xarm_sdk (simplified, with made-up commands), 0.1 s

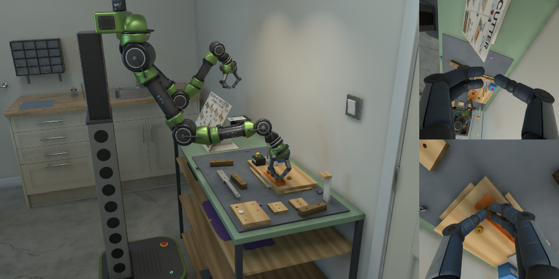R 628 -449 74, 2 -2 -100, -80 60 -3, 3, tips 0 -11 145, 12 10 146, -12 10 146. L 603 133 359, 3 -12 -99, 97 26 0, 15, tips 0 16 130, 12 -15 131, -12 -16 130. Base. Camera -39 -1781 778, 24 91 -34, 96 -27 -3
right.set_servo_cartesian([627.8, -449.2, 74.0, -178.5, -0.2, -127.2])
right.set_gripper_position(22)
right.move_thumb(0.0, -10.7, 145.1)
right.move_index(11.5, 9.5, 146.1)
right.move_middle(-11.5, 9.8, 146.1)
left.set_servo_cartesian([603.4, 133.3, 358.7, -180.0, 6.9, 105.1])
left.set_gripper_position(100)
left.move_thumb(0.0, 16.4, 129.8)
left.move_index(11.5, -15.3, 130.5)
left.move_middle(-11.5, -15.7, 130.3)
base.move(0.0, 0.0, 0.0)

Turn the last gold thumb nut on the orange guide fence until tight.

right.set_servo_cartesian([625.9, -448.4, 67.2, -179.0, 0.2, -152.0])
right.set_gripper_position(24)
right.move_thumb(0.0, -11.0, 145.2)
right.move_index(11.5, 9.7, 146.4)
right.move_middle(-11.5, 10.2, 146.7)
left.set_servo_cartesian([603.7, 133.8, 358.3, -179.9, 6.9, 105.1])
left.set_gripper_position(104)
left.move_index(11.5, -15.8, 130.4)
left.move_middle(-11.5, -15.8, 130.3)
base.move(-0.1, 0.0, 0.0)
